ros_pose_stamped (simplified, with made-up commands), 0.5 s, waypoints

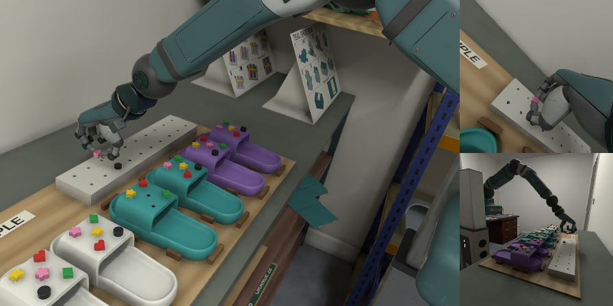R 120 -697 81, -5 -3 -100, 14 -99 2, 5, tips 17 32 106, 19 60 108, 7 44 65. Base. Camera 562 -154 518, -76 -42 -50, -56 81 16
pose: {position: {x: 0.1195, y: -0.6973, z: 0.0810}, orientation: {x: 0.997, y: 0.068, z: -0.026, w: 0.014}}
gripper: {position: 0.0049}
thumb: {thumb_x: 0.0174, thumb_y: 0.0321, thumb_z: 0.1064}
index: {index_x: 0.0187, index_y: 0.0602, index_z: 0.1080}
middle: {middle_x: 0.0066, middle_y: 0.0439, middle_z: 0.0653}
base: {forward: 0.0000, left: 0.0000, turn_left: 0.000}

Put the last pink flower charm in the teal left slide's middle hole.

pose: {position: {x: 0.1263, y: -0.5822, z: 0.0961}, orientation: {x: 0.997, y: 0.070, z: -0.019, w: 0.010}}
gripper: {position: 0.0015}
thumb: {thumb_x: 0.0173, thumb_y: 0.0338, thumb_z: 0.1053}
index: {index_x: 0.0192, index_y: 0.0563, index_z: 0.1064}
middle: {middle_x: 0.0066, middle_y: 0.0439, middle_z: 0.0651}
